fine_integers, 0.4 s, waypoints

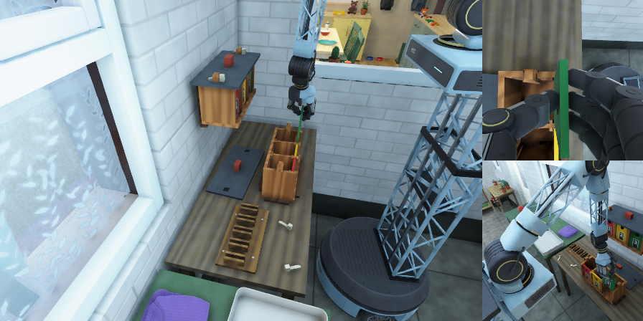R 528 -152 306, -15 -40 -91, -98 18 8, 3, tips 0 -15 175, 30 11 178, 0 11 178, -30 12 178. Base. Camera 675 1053 923, 9 -79 -61, -99 -12 0
52805,-15159,30570,17791,-20905,3013,268,0,-1465,17518,3034,1125,17776,0,1133,17805,-3034,1196,17780,0,0,0

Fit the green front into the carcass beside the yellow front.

52924,-14144,20631,17422,-20530,3518,41,0,1074,16179,3034,-369,17154,0,-410,17150,-3034,-177,17215,-10,0,-2
